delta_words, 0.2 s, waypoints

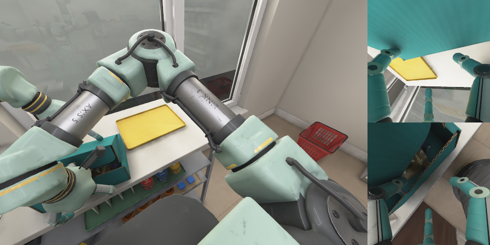R -263 397 167, -21 93 30, 54 36 -76, 96, tips 0 -57 147, 48 28 147, -49 28 147. L -342 357 368, 34 90 28, -79 43 -44, 115, tips 0 62 146, 65 -30 145, -54 -32 146. Base. Camera 1288, 0 65 76, 100 0 0

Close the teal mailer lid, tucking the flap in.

R left 5 up 5 near 2 tipaway 0 open 5t500492499i500500500m499500500 L down 7 near 1 tipaway 1 cw 1 tipleft 1 close 4t500500501i498512501m500500500 B500499500
